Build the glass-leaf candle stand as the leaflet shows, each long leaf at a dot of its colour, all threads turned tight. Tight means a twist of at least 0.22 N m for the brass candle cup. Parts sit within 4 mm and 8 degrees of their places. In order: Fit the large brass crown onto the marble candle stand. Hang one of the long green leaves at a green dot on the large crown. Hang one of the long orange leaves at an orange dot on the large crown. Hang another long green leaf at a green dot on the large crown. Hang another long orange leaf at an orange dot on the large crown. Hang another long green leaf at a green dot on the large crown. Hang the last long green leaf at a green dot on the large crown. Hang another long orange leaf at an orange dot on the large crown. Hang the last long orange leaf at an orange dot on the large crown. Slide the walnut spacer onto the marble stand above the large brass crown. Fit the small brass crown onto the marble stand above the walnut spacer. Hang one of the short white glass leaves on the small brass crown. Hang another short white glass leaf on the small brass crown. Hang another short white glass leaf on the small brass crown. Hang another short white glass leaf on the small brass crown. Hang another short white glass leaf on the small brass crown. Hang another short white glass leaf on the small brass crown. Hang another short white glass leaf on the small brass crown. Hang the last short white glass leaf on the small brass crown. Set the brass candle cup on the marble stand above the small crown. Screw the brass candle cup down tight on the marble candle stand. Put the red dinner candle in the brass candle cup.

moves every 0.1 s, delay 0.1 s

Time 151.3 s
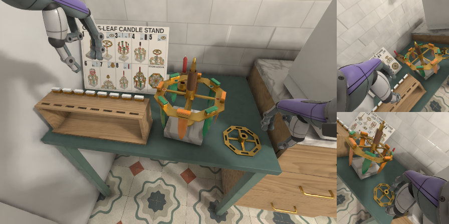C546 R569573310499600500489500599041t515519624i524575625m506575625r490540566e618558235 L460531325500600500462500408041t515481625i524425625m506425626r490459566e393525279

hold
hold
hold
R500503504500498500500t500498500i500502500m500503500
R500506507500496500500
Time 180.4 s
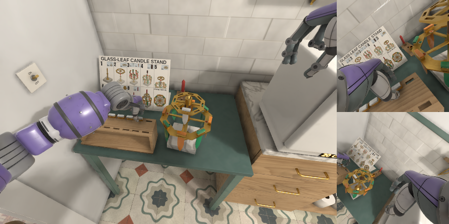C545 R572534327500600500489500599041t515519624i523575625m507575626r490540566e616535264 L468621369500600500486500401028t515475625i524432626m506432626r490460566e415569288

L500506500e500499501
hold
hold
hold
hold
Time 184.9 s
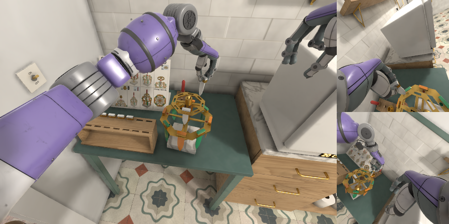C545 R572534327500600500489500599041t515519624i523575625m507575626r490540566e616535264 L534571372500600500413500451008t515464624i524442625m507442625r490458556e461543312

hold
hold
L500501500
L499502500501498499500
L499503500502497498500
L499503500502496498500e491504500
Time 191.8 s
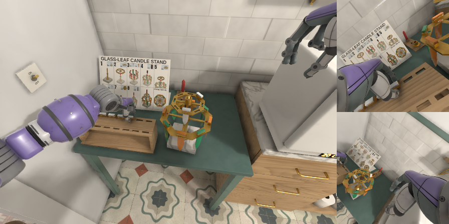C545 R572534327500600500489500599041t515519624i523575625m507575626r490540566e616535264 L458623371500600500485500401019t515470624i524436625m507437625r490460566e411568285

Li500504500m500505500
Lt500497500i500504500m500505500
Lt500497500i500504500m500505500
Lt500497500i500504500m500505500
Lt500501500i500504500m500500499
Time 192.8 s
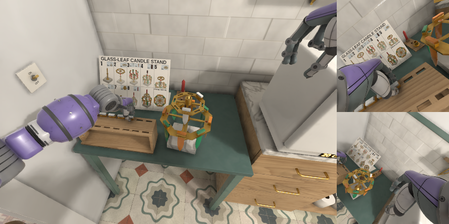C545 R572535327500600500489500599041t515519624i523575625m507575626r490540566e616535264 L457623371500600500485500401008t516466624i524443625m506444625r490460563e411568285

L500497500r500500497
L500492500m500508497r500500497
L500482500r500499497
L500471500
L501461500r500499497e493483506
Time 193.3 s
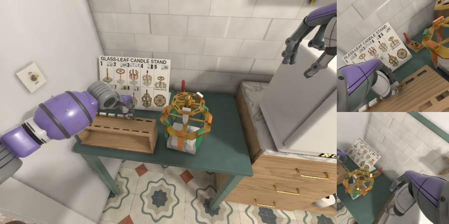C545 R572534327500600500489500599041t515519624i523575625m507575626r490540566e616535264 L457616371500600500485500401008t516466624i524443625m507444626r490459559e409566286

L503455500
L508454501
L516458502499501500500t501486495r500499499
L526460503499502500500
L534464504500502500500
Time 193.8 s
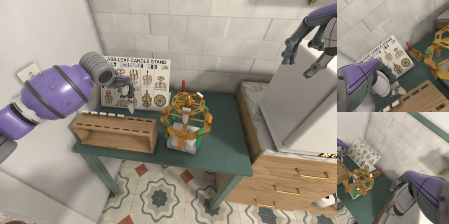C545 R572535327500600500489500599041t515519624i523575625m507575626r490540566e616535264 L464593372500600500484500401007t516466624i524443625m507444626r490458556e411558292

L538466504500502500500
L540467505500503500500
L539468505500503500500
L541467504500503500500e531483522
L541470504500502500500e532482520
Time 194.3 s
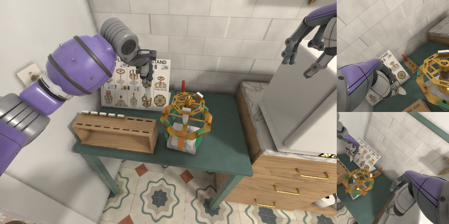C545 R572535327500600500489500599041t515519624i523575625m507575626r490540566e616535264 L486574374500600500479500402007t516466624i524443625m507444626r490457556e426552305

L542474504500502500500e535483517
L545479505500503500500
L545487505
R500501500 L547495505500502500500
L546500505501503499500
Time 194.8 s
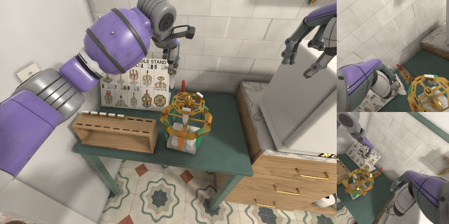C545 R572535327500600500489500599041t515519624i523575625m507575626r490540566e616535264 L510565377500600499475499403007t516466624i524443625m507444626r490457556e448544312

L539505504
L530508503501501500500
L520510502
L509512501501501500500
L503510500
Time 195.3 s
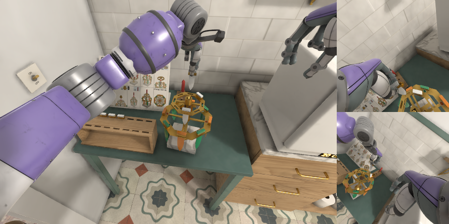C545 R572535327500600500489500599041t515519624i523575625m507575626r490540566e616535264 L525570379500600500473500404007t516466624i524443625m507444626r490457556e460544312

L500506500
hold
hold
hold
L500501500
L500502501501499500500
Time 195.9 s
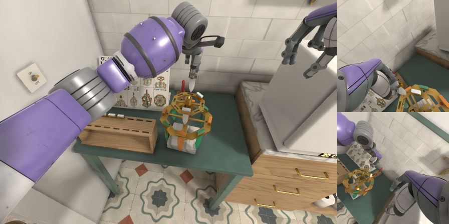C545 R572535327500600500489500599041t515519624i523575625m507575626r490540566e616535264 L525571379500600500472500404007t516466624i524443625m507444626r490457556e460545312

L500503501502498500500
L499504501502498500500
L499504500
L500504500501499500500
L500505500
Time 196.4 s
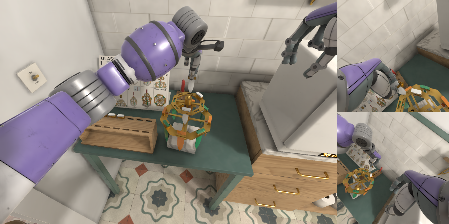C545 R572535327500600500489500599041t515519624i523575625m507575626r490540566e616535264 L525573379500600503475503403007t516466624i524443625m507444626r490457556e459547312

L500506500
L500505500
L500503500
hold
hold
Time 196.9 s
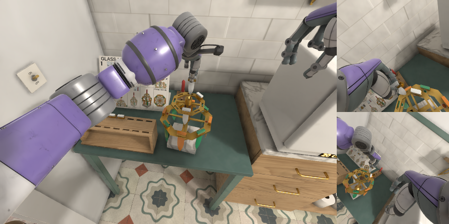C545 R572535327500600500489500599041t515519624i523575625m507575626r490540566e616535264 L525575379500600503475503403007t516466624i524443625m507444626r490457556e459548311

L500503500
L500507500
L501514500
L501519501501500500500e497507498
L500524500
L499526500
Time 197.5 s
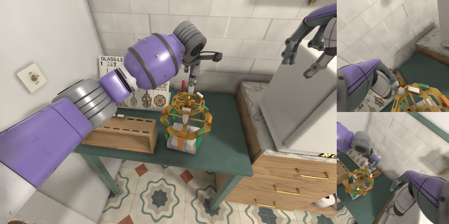C545 R572535327500600500489500599041t515519624i523575625m507575626r490540566e616535264 L525584379500600504475504403007t516466624i524443625m507444626r490457556e458551310

L499522500
L499515500
L499509500
L500505501
hold
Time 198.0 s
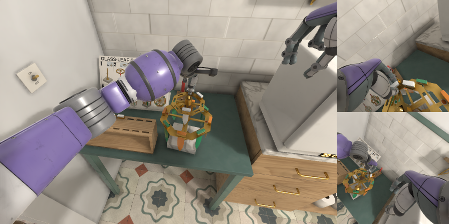C545 R572535327500600500489500599041t515519624i523575625m507575626r490540566e616535264 L524591379500600504475504403007t516466624i524443625m507444626r490457556e458555309

hold
hold
L500501499t500493498i499503499m499504498
Lt500501500i500501500m500501500
Li500499500m500499500
Lt500501500i500498500m500498500
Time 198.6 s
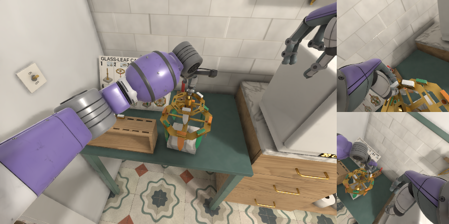C545 R572535327500600500489500599041t515519624i523575625m507575626r490540566e616535264 L525592379500600504475504403010t515468624i524443626m507444626r490457556e458555309

Lt500501500i500497500m500497500
Lt500502500i500497500m500497500
L500496500t500508500i500492500m500490500r500501504
L499490500t500510500i500492500m500491499r500501505
L497482500t500505500r500501505
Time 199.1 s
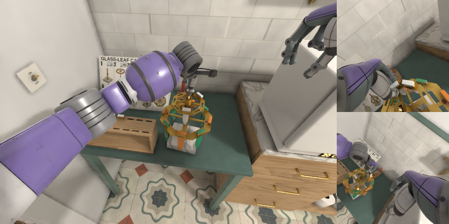C545 R572535327500600500489500599041t515519624i523575625m507575626r490540566e616535264 L524591379500600504475504403022t515473624i524436626m507436626r490458558e458554309

L494477500t499500500i500498500r500501505
L485478499500499500500t500498500r500501505
L474483498t500498500
L462492497499499500500
L454500497499498500500e459503495
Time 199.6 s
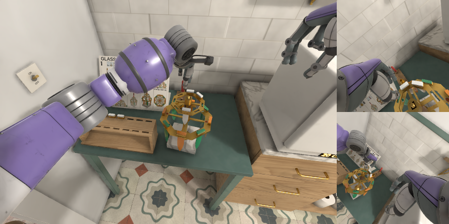C545 R572535327500600500489500599041t515519624i523575625m507575626r490540566e616535264 L515580379500600504476504403028t515475624i524432626m507432625r490460566e448553310

L450506496499498500500
L448510496499498500500
L451515496498498500500
L452519496498498500500
L453522496499498500500
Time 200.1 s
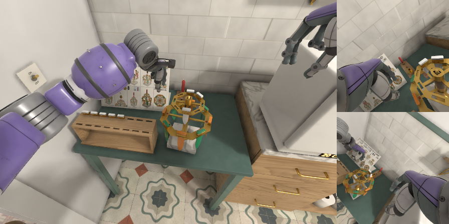C545 R572534327500600500489500599041t515519624i523575625m507575626r490540566e616535264 L488586376500600502480502402027t515474624i524432626m507432625r490460566e426557302

L453525497499498500500
L452527497499498500500e468503479
L452528496499498500500
L454527496499498500500
L456528496499498500500
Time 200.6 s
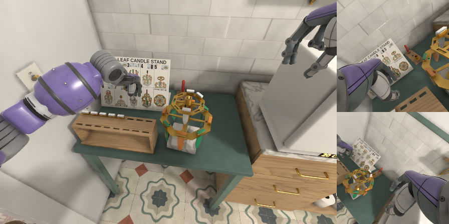C545 R572535327500600500489500599041t515519624i523575625m507575626r490540566e616535264 L462600374500600501484501401027t515474624i524432626m507432625r490460566e409559290

L464527497
L471530498500499500500
L483530499
L492530499
L498526499
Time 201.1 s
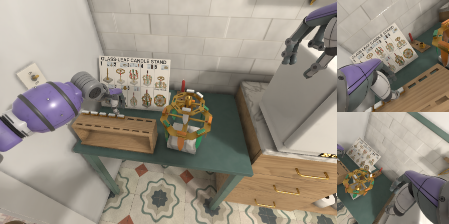C545 R572535327500600500489500599041t515519624i523575625m507575626r490540566e616535264 L447615373501600500485500401027t515474624i524432626m507432625r490460566e404563284

L500520500
L500512500
L500506500
L501502500
hold
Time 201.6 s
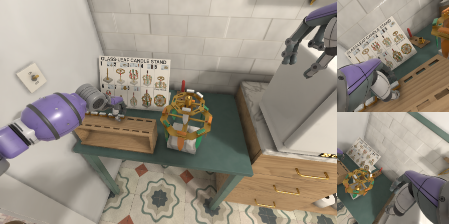C545 R572535327500600500489500599041t515519624i523575625m507575626r490540566e616535264 L447623373500600500486500401027t515474624i524432626m507432625r490460566e406565283

hold
hold
L499500501499499500500t500495500i500505500m500505500
Li500506500
Lt500495500i500506500m500505500
Lt500496500i500506500m500505500
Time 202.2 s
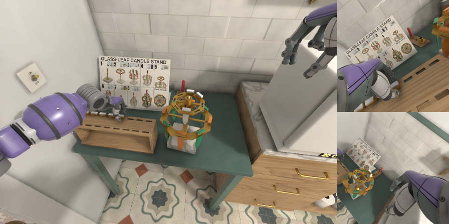C545 R572535327500600500489500599041t515519624i523575625m507575626r490540566e616535264 L447623373500600500486500401019t515470624i524437626m507436625r490460566e406565284

Lt500496500i500506500m500505500
Lt500496500i500506500m500505500
Lt500496500i500507500m500505500
Lt500499500i499502499m499501500
Lt500493498i499504498m499502499
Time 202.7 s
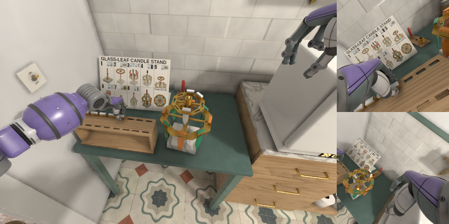C545 R572535327500600500489500599041t515519624i523575625m507575626r490540566e616535264 L447623373500600500486500401009t515467625i525444627m507442626r490460566e406565284

Lt501487495i498506497m499504497r500500497
Lt502484494i498508497m500506497
Lt502485495r500500497
L500496500r500500497
L500491500t502486496
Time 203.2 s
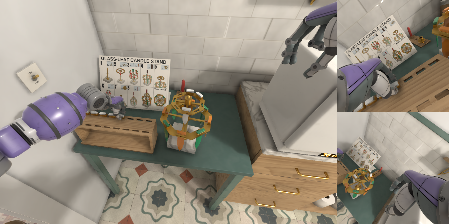C545 R572535327500600500489500599041t515519624i523575625m507575626r490540566e616535264 L447623373500600499486500401007t515465624i524444626m507442625r490460562e406565284

L500480501r500500497
L500470500e493486504
L501460500500501501500r500499497
L504453499500502500500
L512453498499506500500
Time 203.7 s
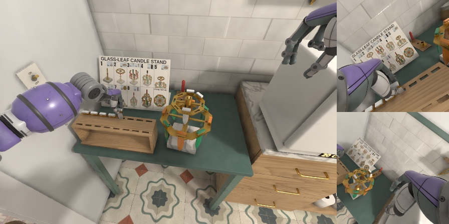C545 R572535327500600500489500599041t515519624i523575625m507575626r490540566e616535264 L447608373500600500485500401007t515465624i524444626m507442625r490459558e403558285

L521458495499510500500r500499498
L532464493500513500500
L539468491500516500500
L543470490499519500500
L543471490499519500500
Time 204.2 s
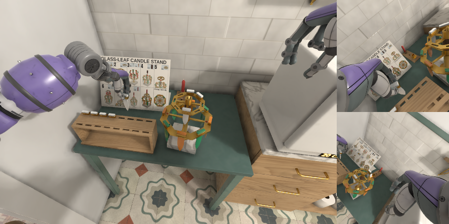C545 R572535327500600500489500599041t515519624i523575625m507575626r490540566e616535264 L462587369499600500463500407007t515465624i524444626m507442625r490458556e407553292

L544471490500518499500
L545470490500518499500e520489519
L544471490500518500500
L544473490499519500500
L545480490499518500500
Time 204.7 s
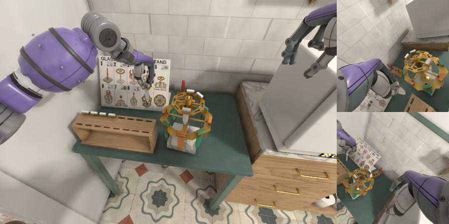C545 R572535327500600500489500599041t515519624i523575625m507575626r490540566e616535264 L489569363500600499430499428007t515465624i524444626m507442625r490458556e419548302

L545486490500517499500
L540495490500516499500
L532503492500514500500
L521510495500509500500
L511512498500505499500
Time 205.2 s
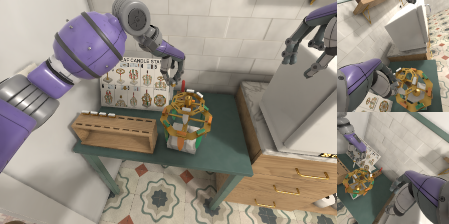C545 R572535327500600500489500599041t515519624i523575625m507575626r490540566e616535264 L508567359499600499414499449007t515465624i524444626m507442625r490458556e432547308

L504511499
L501506500
L500502500
hold
hold
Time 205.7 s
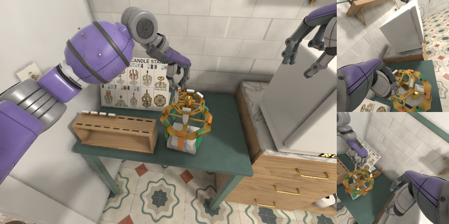C545 R572535327500600500489500599041t515519624i523575625m507575626r490540566e616535264 L510571359500600499413500451007t515465624i524444626m507442625r490458556e432549308

L499501500500498500500
L500502500501495499500
L500504499501492499500
L500505498501490499500
L500505499501492499500
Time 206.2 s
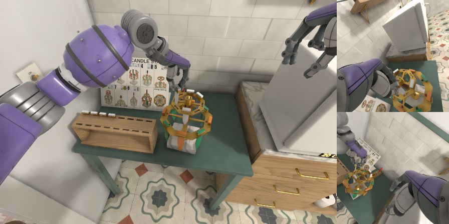C545 R572535327500600500489500599041t515519624i523575625m507575626r490540566e616535264 L510572358501600501419502442007t515465624i524444626m507442625r490458556e431551307

L500505500501495499500
L500506500
L500505500
L499504500
L499503500
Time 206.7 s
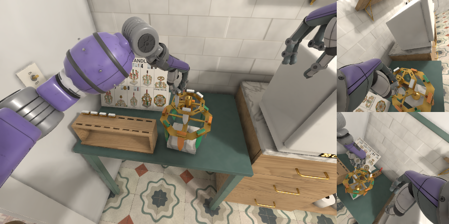C545 R572535327500600500489500599041t515519624i523575625m507575626r490540566e616535264 L510575358502600502421503438007t515465624i524444626m507442625r490458556e430553306

L500502500
hold
hold
hold
L500502500
L500506500499499500500
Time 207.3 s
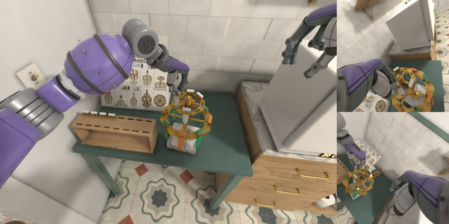C545 R572535327500600500489500599041t515519624i523575625m507575626r490540566e616535264 L510576358502600502421503438007t515465624i524444626m507442625r490458556e430553305

L500513500
L501519500
L501523499e497508495
L500526499
L500522499
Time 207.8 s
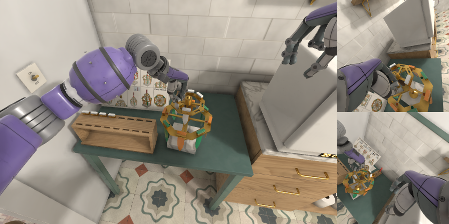C545 R572535327500600500489500599041t515519624i523575625m507575626r490540566e616535264 L510588358502600501422502438007t515465624i524444626m507442625r490458556e429557303

L501516499
L501509500
L500505500
L500502499
hold
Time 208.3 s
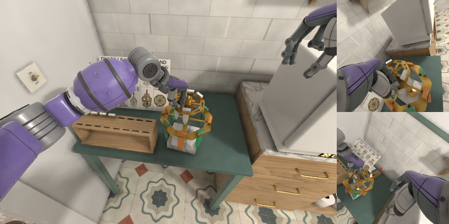C545 R572535327500600500489500599041t515519624i523575625m507575626r490540566e616535264 L510592358502600501422502438007t515465624i524444626m507442625r490458556e429560302

hold
hold
L500500500t501493498i499504499m500504499
L500501500t501500500i500501500m500501500
Lt500501500i500499500m500499500
Lt500501500i500498500m500498500
